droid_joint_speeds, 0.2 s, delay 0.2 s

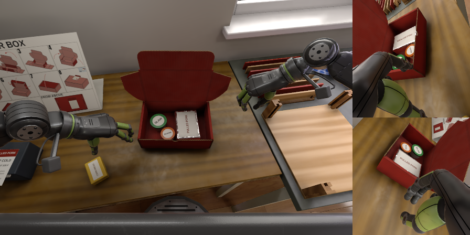R joints 65 63 -70 97 111 -70 -62, 434 -251 944, -1 0 -100, 4 100 0, 21, tips 15 28 124, 24 64 125, 7 65 125, -10 40 66, -21 39 60. L joints 64 81 -86 137 76 -41 -9, 307 194 922, 1 -1 -100, -44 90 -1, 96, tips 15 10 124, 24 -99 126, 6 -104 125, -10 -40 66, -22 -39 60. Torso joints 452. Base. Head 0 57. Camera 92 0 1408, 54 0 -84, 0 -100 0

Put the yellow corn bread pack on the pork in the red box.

[0.00, -0.01, 0.00, -0.01, 0.00, 0.00, 0.00, 0.78, 0.000, 0.000, 0.000, 0.000, 0.000, 0.000, 0.000, 0.000, 0.000, 0.000, 0.000, 0.000, 0.000, 0.000, 0.000, -0.32, 0.70, -0.25, -0.02, 0.34, 0.58, -0.80, 0.00, 0.000, 0.000, 0.000, 0.000, 0.000, 0.000, 0.000, 0.000, 0.000, 0.000, 0.000, 0.000, 0.000, 0.000, 0.000, 0.000, 0.000, 0.000, 0.00, 0.00, 0.00]
